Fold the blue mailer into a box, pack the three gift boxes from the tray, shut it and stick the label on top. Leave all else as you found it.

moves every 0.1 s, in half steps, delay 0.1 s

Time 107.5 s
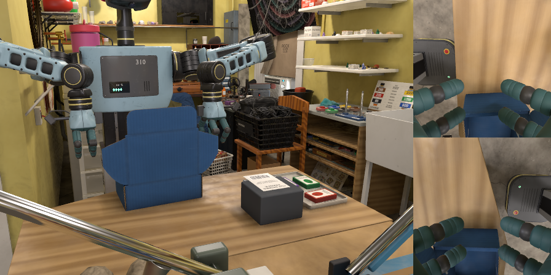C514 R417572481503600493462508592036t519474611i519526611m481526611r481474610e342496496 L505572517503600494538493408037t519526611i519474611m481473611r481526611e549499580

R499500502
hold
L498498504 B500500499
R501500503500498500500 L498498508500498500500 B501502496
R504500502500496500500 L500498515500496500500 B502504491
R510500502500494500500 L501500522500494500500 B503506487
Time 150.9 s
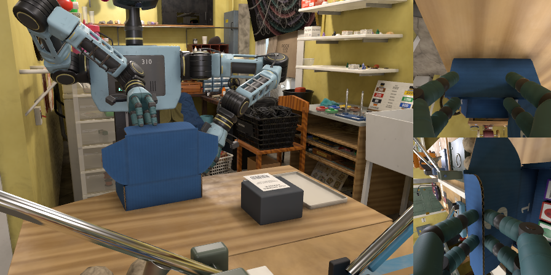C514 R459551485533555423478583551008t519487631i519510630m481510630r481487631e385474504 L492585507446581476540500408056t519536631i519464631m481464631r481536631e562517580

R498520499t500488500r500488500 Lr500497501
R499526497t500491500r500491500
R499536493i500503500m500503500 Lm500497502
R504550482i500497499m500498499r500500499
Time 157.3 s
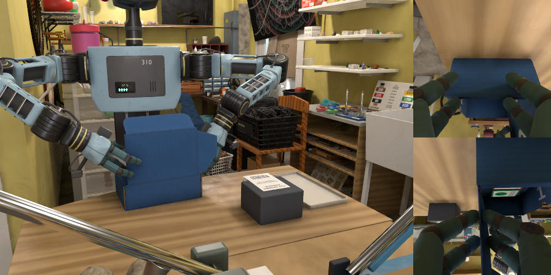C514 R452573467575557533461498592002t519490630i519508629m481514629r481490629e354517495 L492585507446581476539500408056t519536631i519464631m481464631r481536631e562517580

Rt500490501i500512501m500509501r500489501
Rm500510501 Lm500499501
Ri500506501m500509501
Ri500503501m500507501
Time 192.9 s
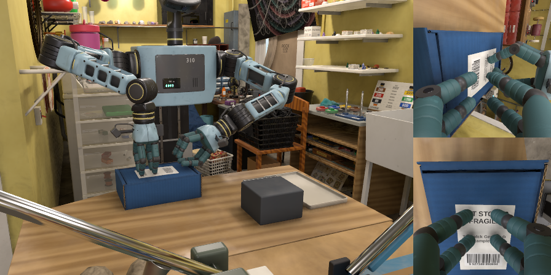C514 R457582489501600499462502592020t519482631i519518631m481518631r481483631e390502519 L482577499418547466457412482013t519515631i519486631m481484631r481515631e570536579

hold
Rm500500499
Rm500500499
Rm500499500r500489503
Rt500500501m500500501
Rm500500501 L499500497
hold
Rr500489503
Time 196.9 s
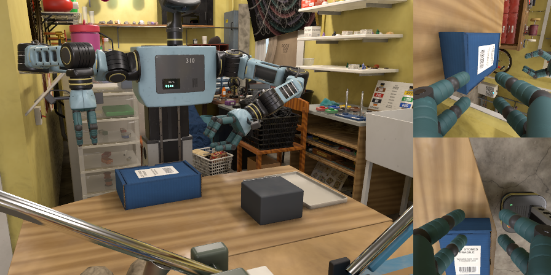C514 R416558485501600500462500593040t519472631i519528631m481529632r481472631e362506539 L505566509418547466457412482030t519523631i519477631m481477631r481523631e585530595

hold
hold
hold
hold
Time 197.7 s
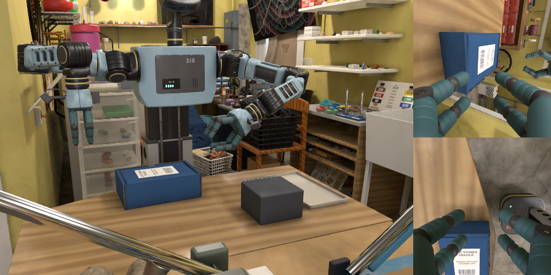C514 R415558485500600500462500593040t519472631i519528631m481529632r481472631e362507540 L505566509418547466457412482030t519523631i519477631m481477631r481523631e585530595

hold
hold
hold
hold
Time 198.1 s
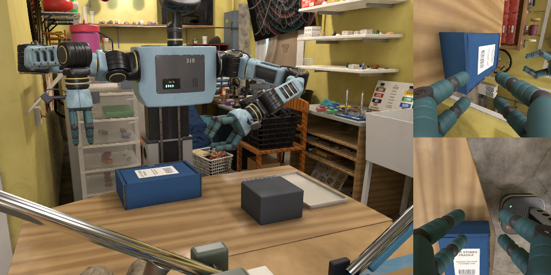C514 R415558485500600500462500593040t519472631i519528631m481529632r481472632e362507540 L505566509418547466457412482030t519523631i519477631m481477631r481523631e585530595

done
